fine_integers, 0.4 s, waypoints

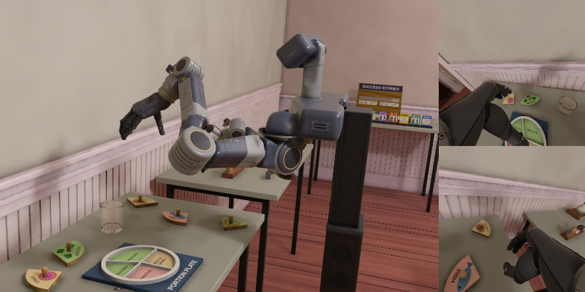R 477 -281 194, 27 24 -93, 71 -70 2, 27, tips 16 28 123, 23 69 124, 6 71 124, -10 40 65, -21 39 59. L 497 227 432, 20 -27 -94, -80 -59 0, 96, tips 15 12 123, 21 -106 124, 4 -106 125, -13 -107 122, -28 -104 102. Base. Camera -116 1493 716, 27 -94 -22, -95 -29 5
47660,-28059,19365,-27385,-11591,-5304,2652,1567,2828,12292,2329,6908,12442,601,7051,12409,-956,4048,6480,-2124,3915,5890,49715,22720,43219,26373,-13294,4530,9600,1506,1197,12309,2110,-10567,12423,398,-10621,12529,-1254,-10687,12155,-2815,-10439,10221,0,0,0

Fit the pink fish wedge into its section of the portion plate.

51433,-17658,7817,-27604,-7580,-8670,3917,1518,1932,12448,2385,7392,12551,601,7390,12519,-959,4077,6580,-2111,3913,6013,49619,23052,43365,26429,-13255,4491,9600,1506,1197,12309,2110,-10567,12423,398,-10621,12529,-1254,-10687,12155,-2815,-10439,10221,4,0,2
